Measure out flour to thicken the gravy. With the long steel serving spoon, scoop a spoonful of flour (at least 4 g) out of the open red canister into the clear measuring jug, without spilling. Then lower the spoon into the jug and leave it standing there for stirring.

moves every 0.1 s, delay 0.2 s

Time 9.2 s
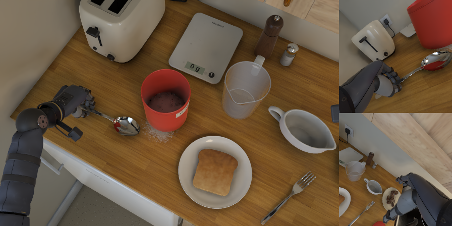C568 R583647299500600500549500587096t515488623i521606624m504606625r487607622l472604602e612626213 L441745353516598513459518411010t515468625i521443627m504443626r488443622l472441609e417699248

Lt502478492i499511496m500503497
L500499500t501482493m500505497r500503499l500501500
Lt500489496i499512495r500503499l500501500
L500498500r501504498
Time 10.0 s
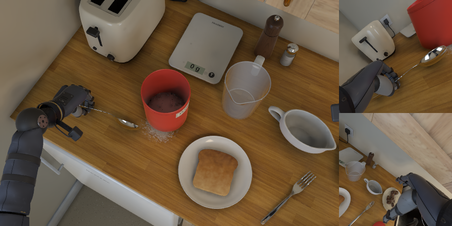C568 R583647299500600500549500587096t515488623i521606624m504606625r487607622l472604602e612626213 L441745353516598513459518411000t516459623i520446625m504447624r488450621l473448609e417699248

L500500500500501496500
L499499500499503493500
L499500500498503491500
L499500500500502491500i500512495m500502499r500501500l500501500
L499500499507501493500
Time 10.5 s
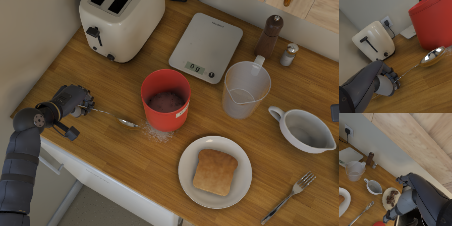C568 R583647299500600500549500587096t515488623i521606624m504606625r487607622l472604602e612626213 L441745353523597511458520412000t516459623i520446625m504447624r488450621l473448609e419699249

L499499497514499495500
L499498494516498495500
L499498494517498496500
L499498495518498496500
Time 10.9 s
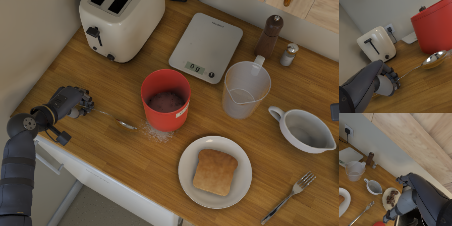C568 R583647299500600500549500587096t515488623i521606624m504606625r487607622l472604602e612626213 L441745353532592524460536416000t516460623i521447625m504447624r488450622l473449609e420705243

L499498495518498496500t500488496i500511496m501502499r500503499
L498498494517497497500
L498497493517497498500
L499496493518497499500
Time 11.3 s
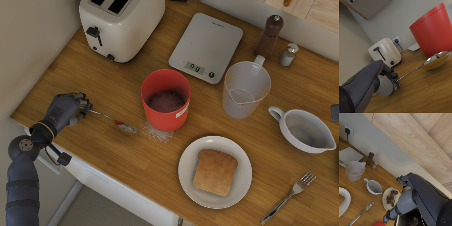C568 R583647299500600500549500587096t515488623i521606624m504606625r487607622l472604602e612626213 L440743351536580548465559428000t516460623i521447625m504447624r487450622l473449609e427715234

L500494493518497500500
L501492493517498503500
L503491492516498506500i498509496r501504498
L503489492515498508500
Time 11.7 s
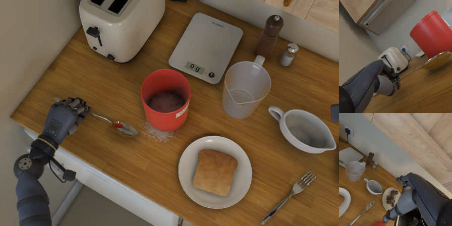C568 R583647299500600500549500587096t515488623i521606624m504606625r487607622l472604602e612626213 L440741349534564569469577444000t516461623i522448625m505448624r487450622l473449609e437722229

L503485492515498509500
L503478492516499508500
L503471492517501506500
L502461493517501505500
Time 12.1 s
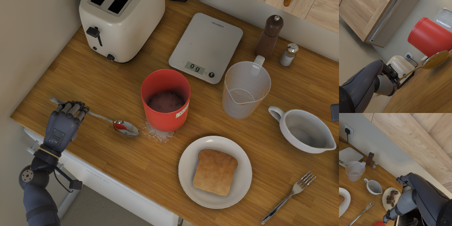C568 R583647299500600500549500587096t515488623i521606624m504606625r487607622l472604602e612626213 L440734346524549584460584462000t516461623i521448625m505448624r487450622l473449609e445725225

L503454494515501505500e501501497
L506451494511500506500
L507450495508499507500
L509449496506499507500
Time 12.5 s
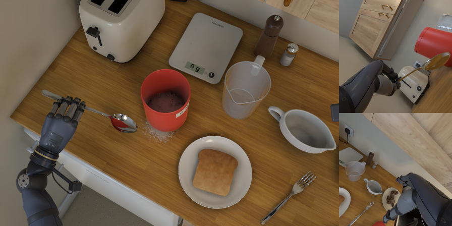C568 R583647299500600500549500587096t515488623i521606624m504606625r487607622l472604602e612626213 L442716344522530593452586483000t516461623i521448625m505448624r487450622l473449609e446726224

L510449497505499507500
L512450498505499507500
L516452499506499508500e483492506
L523457500506498509500
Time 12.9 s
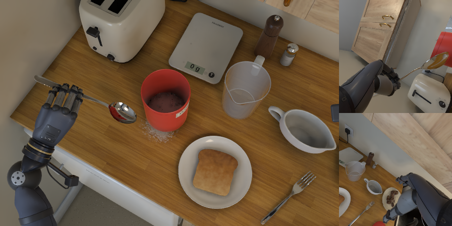C568 R583647299500600500549500587096t515488623i521606624m504606625r487607622l472604602e612626213 L446693342517524596442581490000t516461623i521448625m505448624r487450622l473449609e441724224

L531465503507497511500
L540476509507497511500
L544486515506497509500
L537493514505498506500
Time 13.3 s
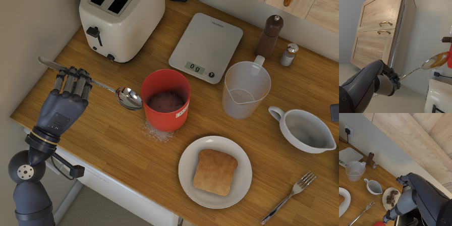C568 R583647299500600500549500587096t515488623i521606624m504606625r487607622l472604602e612626213 L457676343510517598431572495000t516461623i521448625m505448624r487450622l473449609e437722229

L526497510503499504500
L513499505501499502500
Lm500503499r501504498
hold
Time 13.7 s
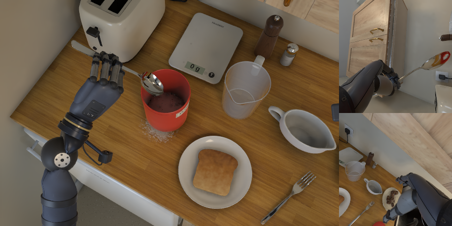C568 R583647299500600500549500587096t515488623i521606624m504606625r487607622l472604602e612626213 L471673349506512599425566497000t516461623i521448625m505448624r487450622l473449609e441721234

hold
hold
Le486496499
Le473491498
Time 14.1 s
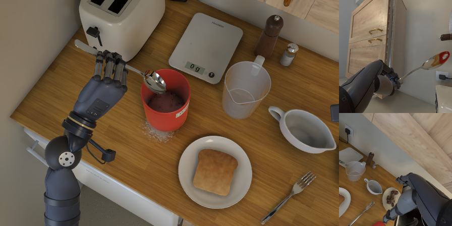C568 R583647299500600500549500587096t515488623i521606624m504606625r487607622l472604602e612626213 L471673349506512599425566496000t516461623i521448625m504448624r488450621l473449609e441721234

L499500499e469487498
Le469485498
L501501500500500502500e475486500
L506503500501500505500e486491502
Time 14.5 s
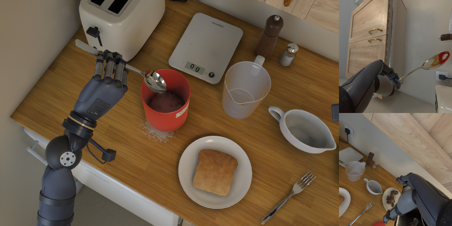C568 R583647299500600500549500587096t515488623i521606624m504606625r487607622l472604602e612626213 L471673349506512599425566496000t516461623i521448625m504448624r488450621l473449609e429716233

L511505500501500509500
L514508501501499513500
L516512501501499515500t500488496i500508497m500503498e500498505
L516515500500499515500e501499503
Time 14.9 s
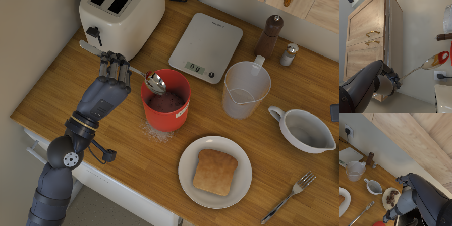C568 R583647299500600500549500587096t515488623i521606624m504606625r487607622l472604602e612626213 L474675349504512599418558497000t516461623i521448625m504448624r488450621l473449609e425713234

L515519500500500515500e504501502
L514525500500500515500
L513533500500500514500
L511538500500500513500
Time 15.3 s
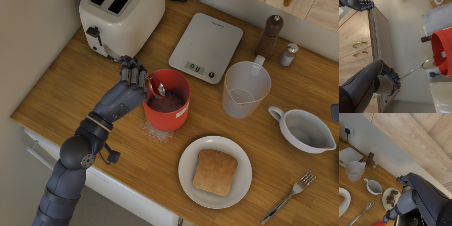C568 R583647299500600500549500587096t515488623i521606624m504606625r487607622l472604602e612626213 L481683350500511599407537496000t516461624i521447625m504448623r488451621l473449609e427714235

L507538500500500510500
L503532500499500506500
L501524500
L502518500500500499500
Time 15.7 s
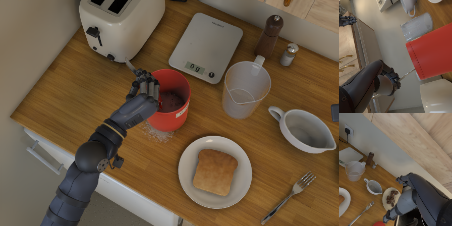C568 R583647299500600500549500587096t515488623i521606624m504606625r487607622l472604602e612626213 L485699350498511599402520496000t516461624i521447625m504449623r488451621l473449609e425713233

L505514499
L511508499e510507499
L515503500i499510496m500503498l500501500e520513500
L518501501e523514500
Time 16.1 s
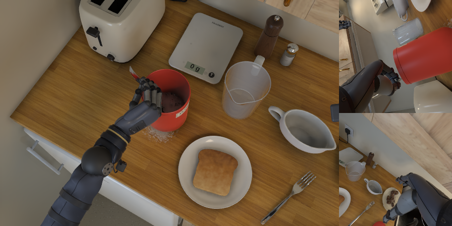C568 R583647299500600500549500587096t515488623i521606624m504606625r487607622l472604602e612626213 L486706350498511599402521496000t516461624i521447625m504449623r488451621l473449609e425714233

L518500501e523512500
L518499500e523510500
L518499500e522509500
L518499500e521508501
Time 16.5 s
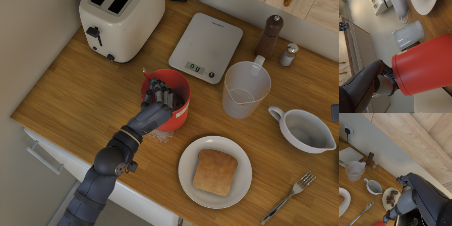C568 R583647299500600500549500587096t515488623i521606624m504606625r487607622l472604602e612626213 L494707350498512599402521496000t516461624i522448625m504449623r488451621l472450609e435719233

L516500500500500498500e518506501
L512499500500500497500t500486495i499508497e511504500
L506499499500501495500e502501501
L498498499500501492500e491497501
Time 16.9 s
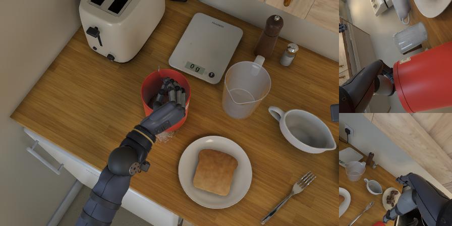C568 R583647299500600500549500587096t515488623i521606624m504606625r487607622l472604602e612626213 L501707350498512599403522495000t516461624i522449625m504449623r488450621l472450609e443722234

L491498499500500490500
L487498499501500489500
L484499499501500487500
L479500500501500484500
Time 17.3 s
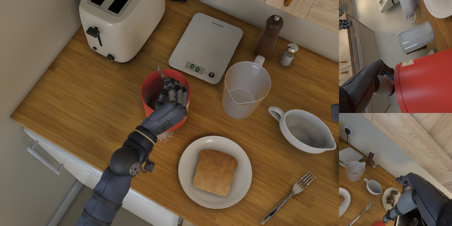C568 R583647299500600500549500587096t515488623i521606624m504606625r487607622l472604602e612626213 L500706350500512599406534496000t516461624i521449625m504449623r488450622l472450609e435719234

L476502500500500483500
L475503499500500482500
L478503498501500481500
L480502499501500481500
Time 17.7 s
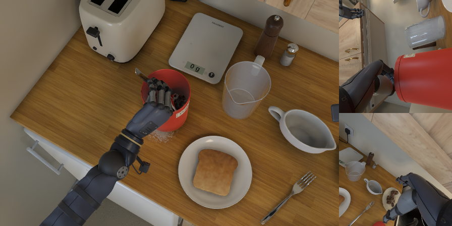C568 R583647299500600500549500587096t515488623i521606624m504606625r487607622l472604602e612626213 L490707350503511599416555496000t516461624i521449625m504449623r488450622l472450609e417704240

L482501499501500482500i499507497m500503499r501505497l500501500
L483500499501500483500
L484498500501499484500
L485496500501499484500
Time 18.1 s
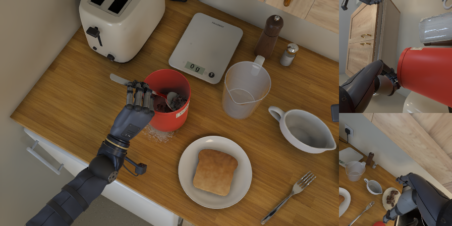C568 R583647299500600500549500587096t515488623i521606624m504606625r487607622l472604602e612626213 L482708350506508599435576497000t516461624i521449625m504449623r488450621l472450609e414702240

L486495499501500484500
L486496499500500483500
L486496499500500482500
L486495499501500482500
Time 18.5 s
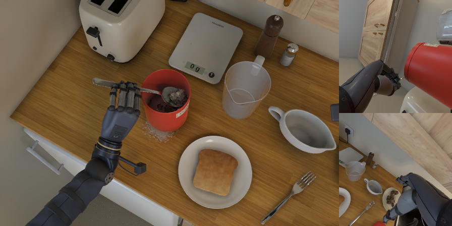C568 R583647299500600500549500587096t515488623i521606624m504606625r487607622l472604602e612626213 L475706349507506600455589498000t516461624i521448625m504449623r488450621l472451609e415704238

L486493500501499482500e503504498
L487491500500499483500
L491485500500500484500
L495477499501500486500
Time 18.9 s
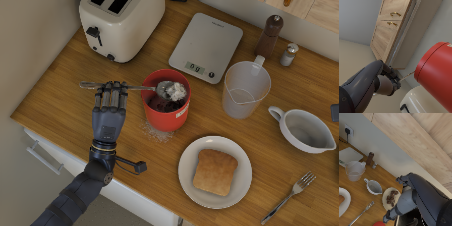C568 R583647299500600500549500587096t515488623i521606624m504606625r487607622l472604602e612626213 L469704349508503600481598498000t516461624i521448625m504449623r488450621l472451609e416705237

L505474500501500491500
L522478503500500497500r500503498
L536483505
L542488505500500502500
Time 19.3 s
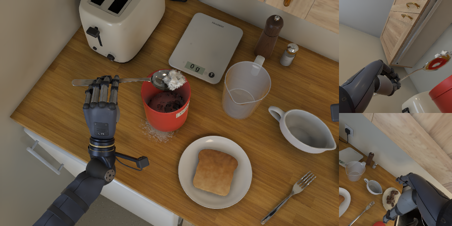C568 R583647299500600500549500587096t515488623i521606624m504606625r487607622l472604602e612626213 L469694350509501600498600499000t516461624i521448625m504449623r488450621l472451609e419708238

L543492505500500503500
L543495505500500503500e529508514
L543497505500500503500
L542499505500500504500
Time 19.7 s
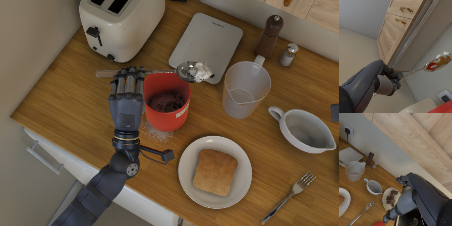C568 R583647299500600500549500587096t515488623i521606624m504606625r487607622l472604602e612626213 L487690352509502600495600499000t516461624i521448625m504449623r487450621l472450609e432713243

L542502505500500504500
L543503506500501505500
L539504505500501505500
L528504503500500504500
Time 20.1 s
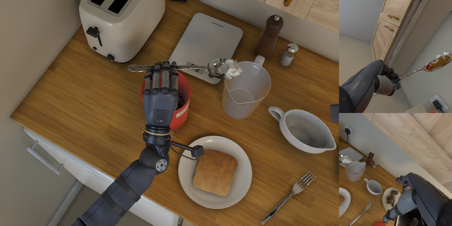C568 R583647299500600500549500587096t515488623i521606624m504606625r487607622l472604602e612626213 L506690355508502600489599499000t516461624i521448625m504449623r487450621l472450609e446715248

L517503501
L507500500500500501500
hold
hold
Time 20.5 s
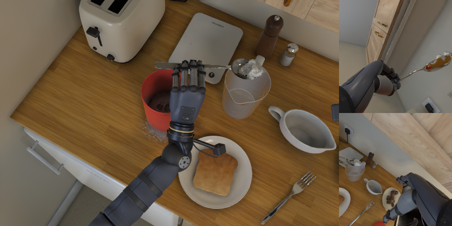C568 R583647299500600500549500587096t515488623i521606624m504606625r487607622l472604602e612626213 L517692356508503600483599499000t516461624i521448625m504449623r487450621l472450609e453716250

hold
hold
hold
hold
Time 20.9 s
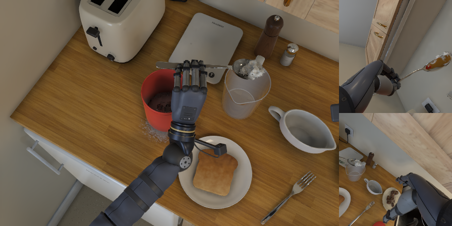C568 R583647299500600500549500587096t515488623i521606624m504606625r487607622l472604602e612626213 L517692356508503600483598499000t516461624i521448625m504449623r487450621l472450609e453716250

L501497500500500504500
L503494500499500508500
L505492500499500512500e492496503
L506490500500500516500e491496504
